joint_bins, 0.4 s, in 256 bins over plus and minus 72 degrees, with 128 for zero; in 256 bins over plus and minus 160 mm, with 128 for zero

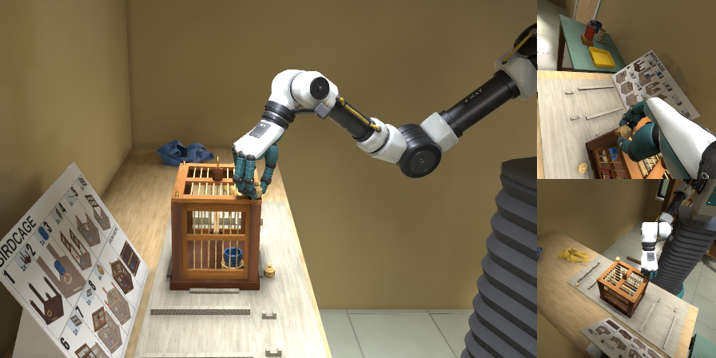R joints 37 19 86 31 -89 -17, 590 -322 243, 0 0 -100, 94 34 0, 16, tips 15 32 124, 25 64 125, 6 62 124, -10 40 61, -21 39 55. Torso joints 446. Base. Camera 981 560 621, -40 -85 -34, -91 41 5

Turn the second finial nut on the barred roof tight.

128 105 123 57 127 197 3 127 122 131 128 129 129 128 130 129 128 129 125 127 129 126 128 128 128 128
